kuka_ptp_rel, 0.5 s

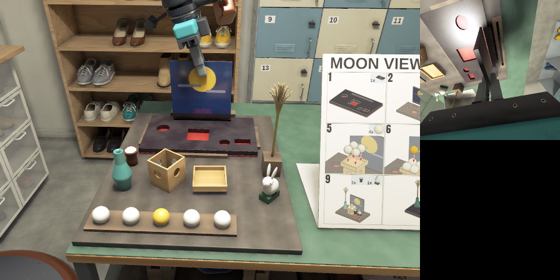R joints -58 0 94 -12 73 42, 438 525 164, 28 9 -96, -31 95 -1, 6. Camera 729 -166 433, -31 79 -53, 93 36 0

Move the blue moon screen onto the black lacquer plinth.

PTP_REL {A1 0.28, A2 0.06, A3 0.87, A4 0.65, A5 -1.01, A6 -0.66}
GRIP(0.0)
